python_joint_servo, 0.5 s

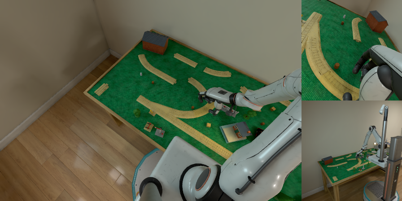R joints 3 38 119 -98 -48 62, 500 124 778, -13 6 -99, 37 93 1, 38, tips 23 23 157, 23 103 159, 9 62 94, -14 59 83, -31 58 75. Torso joints 550. Base. Head 35 63. Camera -6 192 1597, 37 26 -89, 58 -82 0
arm.servo_j([0.055, 0.664, 2.079, -1.706, -0.834, 1.075])
arm.gripper.move(0.038)
arm.move_thumb(0.023, 0.023, 0.157)
arm.move_index(0.023, 0.103, 0.159)
arm.move_middle(0.009, 0.062, 0.094)
arm.move_ring(-0.014, 0.059, 0.083)
arm.move_little(-0.031, 0.058, 0.075)
torso.move(0.550)
base.move(0.000, 0.000, 0.000)
head.move(0.613, 1.099)

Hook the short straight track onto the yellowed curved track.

arm.servo_j([-0.208, 0.577, 2.181, -1.555, -0.757, 1.085])
arm.gripper.move(0.030)
arm.move_thumb(0.023, 0.030, 0.157)
arm.move_index(0.023, 0.103, 0.158)
arm.move_middle(0.008, 0.062, 0.105)
arm.move_ring(-0.014, 0.057, 0.093)
arm.move_little(-0.030, 0.056, 0.084)
